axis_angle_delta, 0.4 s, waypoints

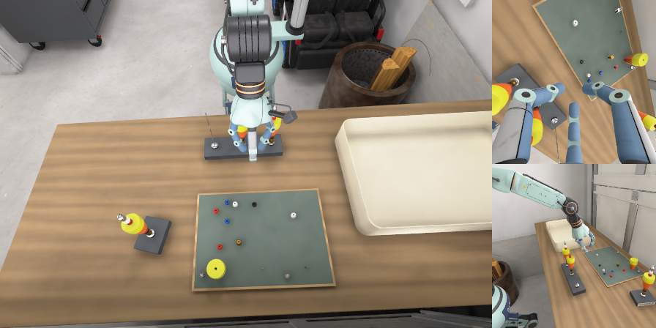R 535 -11 174, 34 -1 -94, 45 -87 17, 32, tips 0 -25 146, 20 12 146, -21 12 147. Base. Camera 842 -24 689, -46 -1 -89, 5 100 -4

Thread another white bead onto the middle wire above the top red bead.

position: 9.6 8.3 -7.8; rotation: 0.01 -0.10 1.00 6.3; gripper: 3.4; thumb: 0.0 -0.1 0.0; index: 0.1 0.1 0.0; middle: -0.1 0.0 0.0
base: 0.0 0.0 0.0
